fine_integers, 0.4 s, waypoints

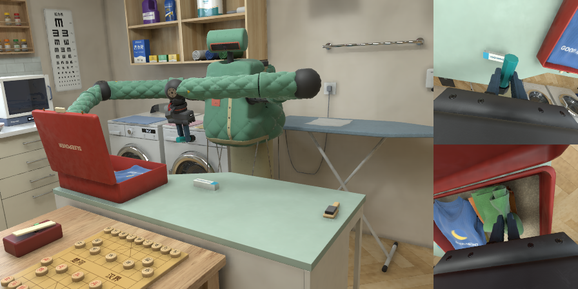R 834 -354 888, 0 29 -96, 1 -96 -29, 8. L 657 146 1032, -16 1 -99, -3 -100 0, 21. Base. Camera 1809 1148 1375, -78 -57 -24, -58 81 -5
83380,-35388,88805,-28441,-78,9,849,65659,14559,103206,-31286,439,2480,2142,0,0,0

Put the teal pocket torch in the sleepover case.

83406,-36649,87166,-28242,-94,-69,562,65933,12799,103190,-31280,-9,2664,1380,-1,2,-1
